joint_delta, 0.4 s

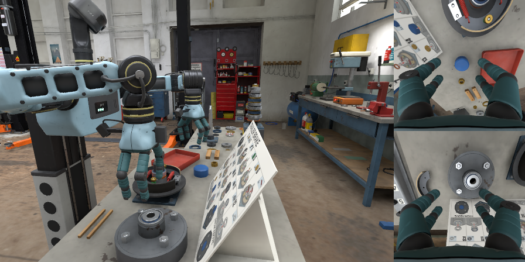R joints 99 81 -92 114 94 -96 -57, 411 -363 1040, 0 0 -100, 0 100 0, 69, tips 19 -42 131, 19 43 131, -19 42 131, -19 -43 131. L joints 91 22 -86 95 91 -94 45, 451 28 1025, 0 1 -100, -88 47 1, 65, tips 19 40 131, 19 -41 131, -19 -41 131, -19 41 131. Torso joints 730. Base. Camera 584 -749 1258, -15 96 -25, 99 15 -1

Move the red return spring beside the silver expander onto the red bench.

R500498500500499499501499t500500500i500500500m500500500r500500500 L470350468449467543071500t500500500i500500501m500500501r500500500 T501
